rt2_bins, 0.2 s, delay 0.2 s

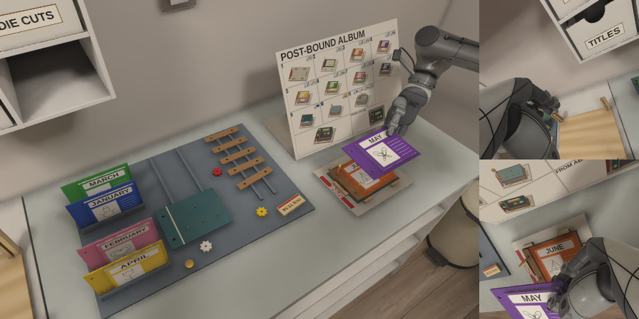R 333 -583 913, -10 99 -14, 11 -13 -99, 0, tips 17 41 134, 26 57 136, 6 57 135, -11 56 131. L 673 249 1166, 0 0 -100, -100 0 0, 104, tips 9 10 133, 25 -112 135, 7 -113 135, -11 -113 131. Base. Camera 280 118 1473, 40 -54 -74, -81 -59 0

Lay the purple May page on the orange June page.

0 128 127 128 128 129 128 255 128 128 128 128 128 128 128 128 128 128 128 128 128 128 128 128 128 128 0 128 128 128 128 128 128 128 128 128 128 128 128 128 128 128
